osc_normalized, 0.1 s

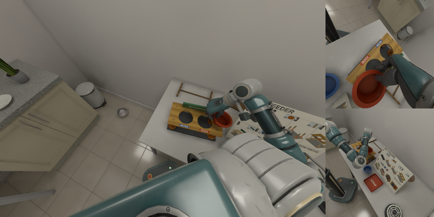R 259 -381 190, -16 -30 -94, 47 81 -34, 0, tips 15 41 124, 24 54 125, 6 54 125, -10 43 56, -22 42 51. Base. Camera 113 -29 725, 47 -17 -86, -35 -94 0

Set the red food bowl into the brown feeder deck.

[0.064, 0.082, -0.020, 0.000, 0.000, 0.000, 1.00, 0.000, 0.000, 0.000, 0.000, 0.000, 0.000, 0.000, 0.000, 0.000, 0.000, 0.000, 0.000, 0.000, 0.000, 0.000, 0.000, 0.000, 0.000]
